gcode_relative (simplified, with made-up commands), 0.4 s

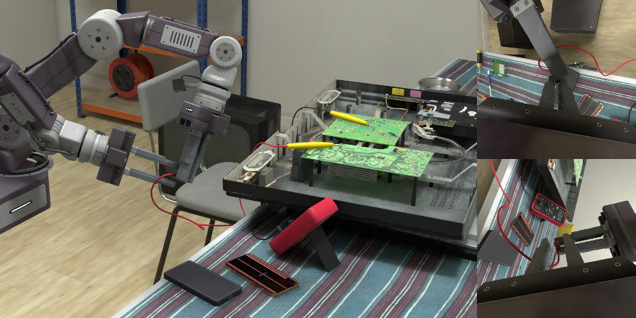R 429 256 201, 81 48 -32, 9 45 89, 26. L 460 259 204, -9 -45 -89, 11 88 -45, 9. Camera 1307 -957 866, -47 79 -39, 86 52 1

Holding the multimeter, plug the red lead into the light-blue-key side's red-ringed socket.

T1 G91 G1 X0.5 Y0.1 Z-0.2 A0.0 B0.0 C0.0 S0.4
T2 G91 G1 X0.0 Y0.0 Z0.0 A0.0 B0.0 C0.0 S0.0
